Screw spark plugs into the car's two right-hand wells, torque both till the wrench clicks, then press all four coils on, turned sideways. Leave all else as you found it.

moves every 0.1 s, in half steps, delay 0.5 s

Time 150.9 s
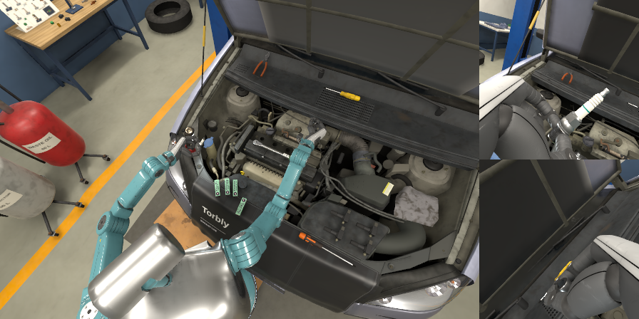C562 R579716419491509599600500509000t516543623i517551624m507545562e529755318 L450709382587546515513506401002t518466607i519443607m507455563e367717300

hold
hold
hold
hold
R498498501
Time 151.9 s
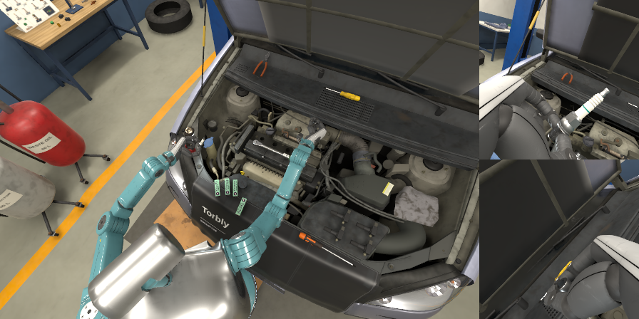C562 R579716419491509599600500509000t516543623i517551624m507545562e529755318 L450709382587546515513506401002t518466607i519443607m507455563e367717300

R500504500
R499502498
R499504498
R500504500
R500510500
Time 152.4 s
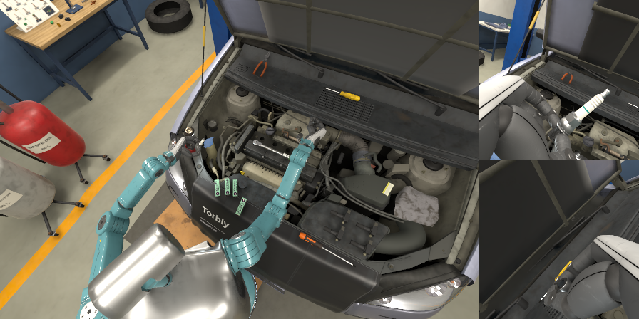C562 R579716420491509599600500509000t516543623i517551624m507545562e529755318 L450709382587546515513506401001t518466606i519443607m507455563e367717300

R500498500
Rt506535479
hold
hold
hold
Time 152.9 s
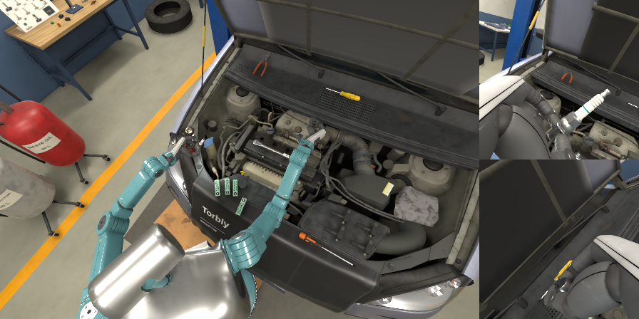C562 R579717420491509599600500509000t516543623i517551624m507545562e528755318 L450709382587546515513506401001t518466606i519443607m507455563e367717300

hold
hold
hold
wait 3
R500500500
R500502500
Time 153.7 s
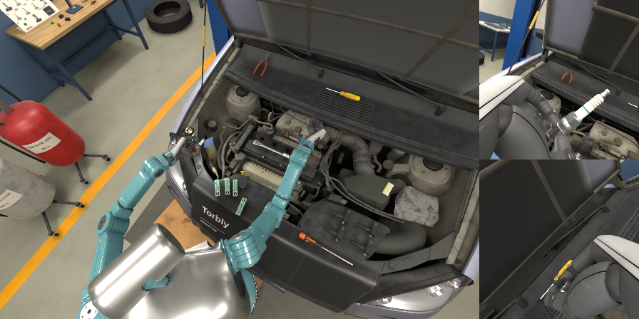C562 R579717420491509599600500509000t516543623i517551624m507545562e528755318 L450709382587546515513506401001t518466606i519443607m507455563e367717300

hold
hold
hold
R499504498
hold
R500504500
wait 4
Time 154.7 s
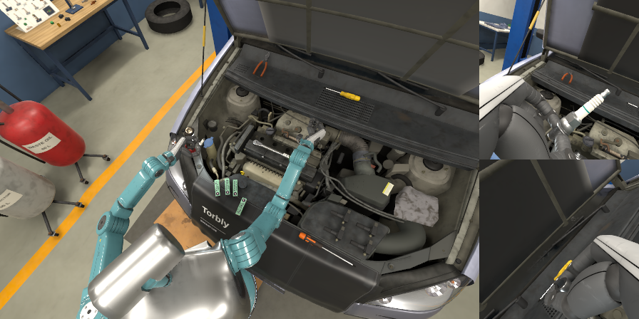C562 R578717419491509599600500509000t516543623i517551624m507545562e528755318 L450709382587546515513506401001t518466606i519443607m507455563e367717300

hold
R500502500
R500504500
Rt507535479
hold
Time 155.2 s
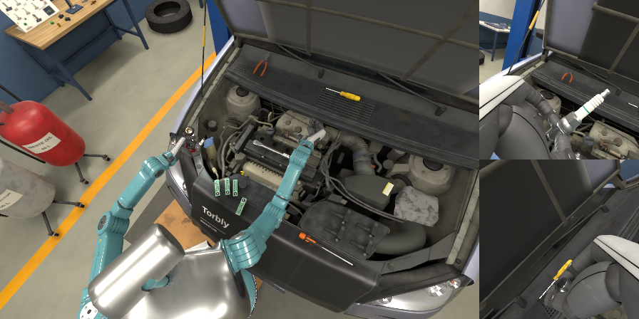C562 R579718420491509599600500509000t516543623i517551624m507545562e528755318 L450709382587546515513506401001t518466606i519443607m507455563e367718300

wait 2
Ri508467479
hold
R500498500
R501500504i508467478
R502502506
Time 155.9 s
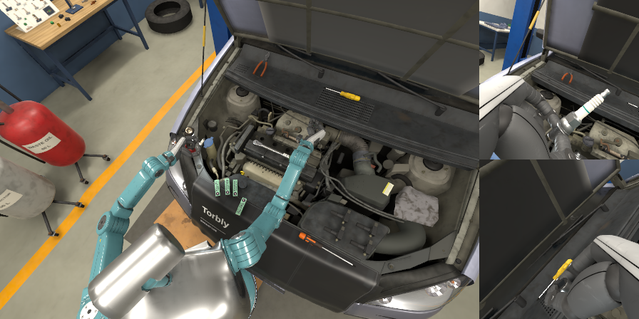C562 R579719420491509599600500509000t516543623i517551624m507545562e528756317 L450709382587546515513506401001t518466606i519443607m507455563e367717300

R502504506
R501504504
R500508503
R498512501
R498514501
R500498500
hold
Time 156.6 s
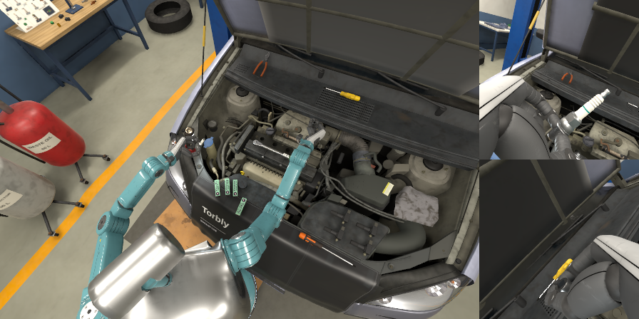C562 R579719421491509599600500509000t516544623i517552624m507545562e528755318 L450709382587546515513506401001t518466606i519443607m507455563e367717300

hold
hold
hold
hold
R502498499
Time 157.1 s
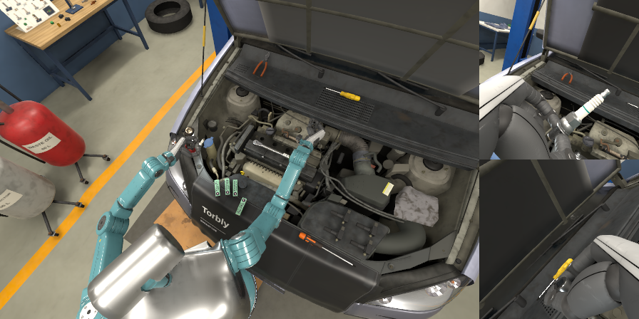C562 R579720421491509599600500509000t516543623i517552624m507545562e528755318 L450709382587546515513506401001t518466606i519443607m507455563e367717300

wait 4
R507500505
R521504511
R530508519
R535510522
R535510522
R535510522
R527510516
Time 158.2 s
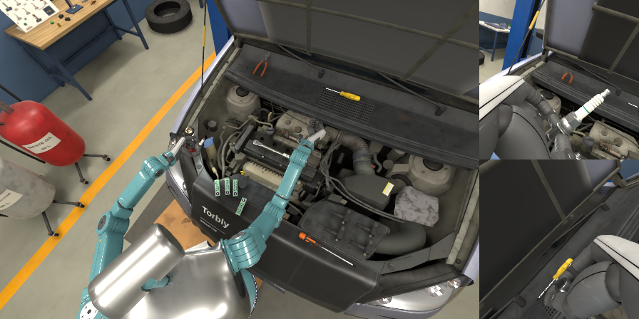C562 R580720421491509599600500509000t516544623i517552624m507545562e528755318 L450709382587546515513506401001t518466606i519443607m507455563e367717300

hold
R503508503
hold
R498510501
hold
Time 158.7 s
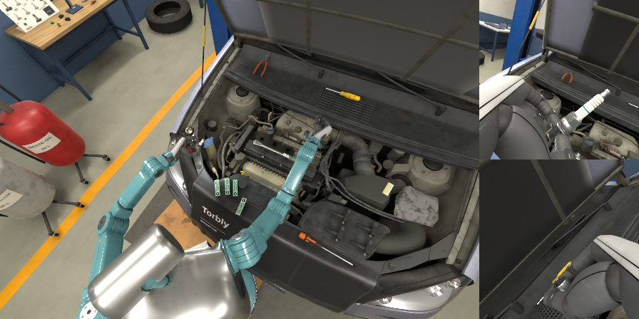C562 R588720427491509599600500509000t518544623i517552624m507545562e533749321 L450709382587546515513506401001t518466606i519443607m507455563e367717300

Rt504534480
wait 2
R501506502
R497502500
R482500492t503534480
R469498482
R462498478
R462494478
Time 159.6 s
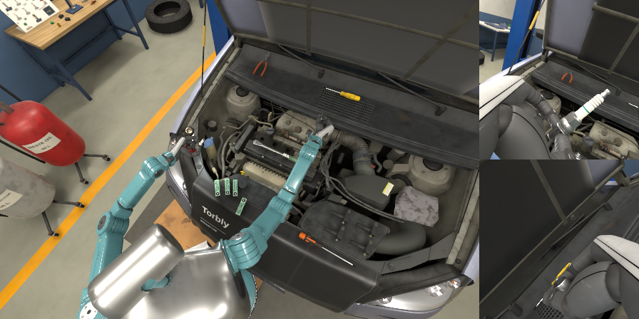C562 R590721428491509599600500509000t518544623i517552624m507545562e534747322 L450709382587546515513506401001t518466606i519443607m507455563e367717300

R462494478i508466477
R465494478
R477496486
hold
hold
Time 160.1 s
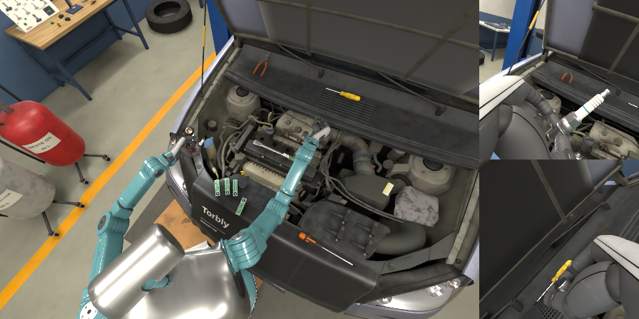C562 R585721425491509599600500509000t517544623i517552624m507545562e530752320 L450709382587546515513506401001t518466606i519443607m507455563e367717300

hold
R499498498
Rt507534480
hold
hold
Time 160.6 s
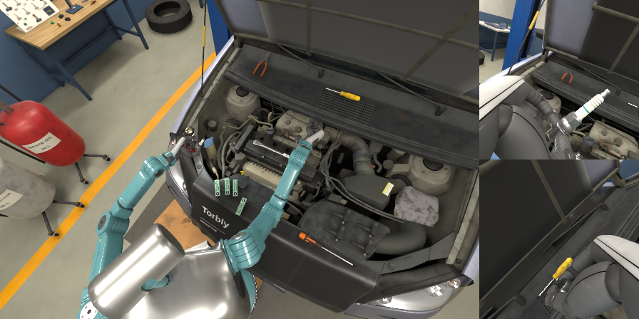C562 R578720420491509599600500509000t515544623i517552624m507545562e526756318 L450709382587546515513506401001t518466606i519443607m507455563e367717300

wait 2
R500502500
R500508500
R500510500
R500510500
R499510498
R499510498
R500508500
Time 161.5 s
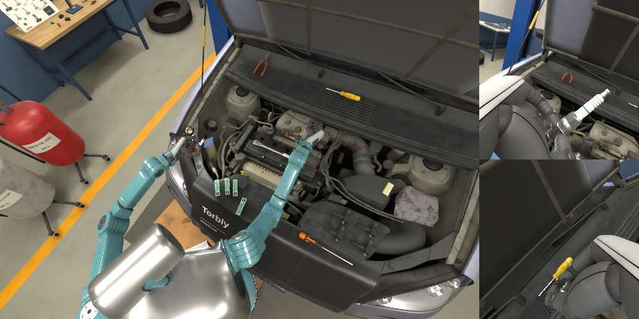C562 R578721420491509599600500509000t515544623i517552624m507545562e526756318 L450709382587546515513506401001t518466606i519443607m507455563e367717300

R500508500
R499510498
R499510498
R500510500
R500508500
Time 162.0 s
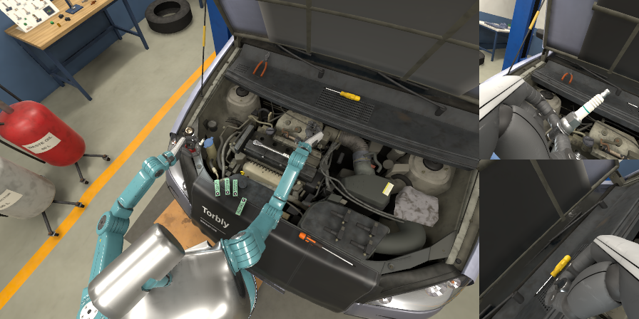C562 R578724420491509599600500509000t515544623i517552624m507545562e525757317 L450709382587546515513506401001t518466606i519443607m507455563e367717300

R500510500
R499510498
R499510498
R500508500
R500510500
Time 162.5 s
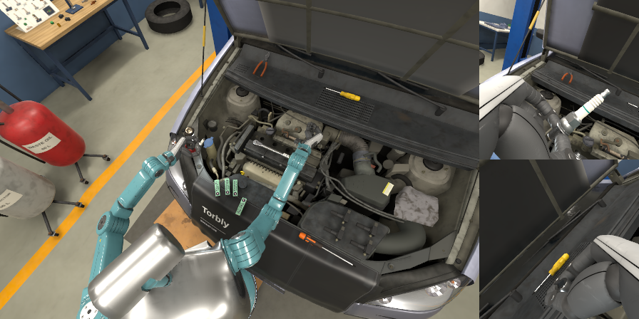C562 R578727421491509599600500509000t515544623i517552624m507545562e524758316 L450709382587546515513506401001t518466606i519443607m507455563e367717300

R500510500
R499510498e503504495
R499508498e505502493
R500508500
R500512500
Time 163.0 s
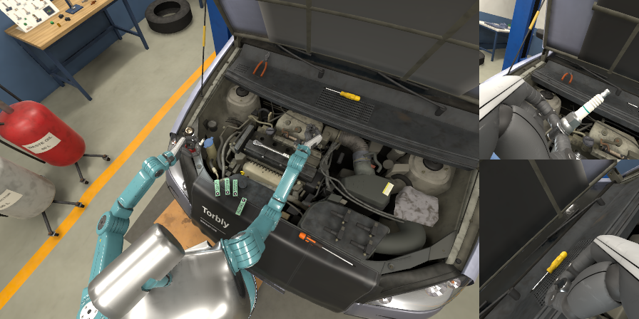C562 R578730421491509599600500509000t515544623i517552624m507545562e523759315 L450709382587546515513506401001t518466606i519443607m507455563e367717300

R500514500
R500498500
hold
hold
hold
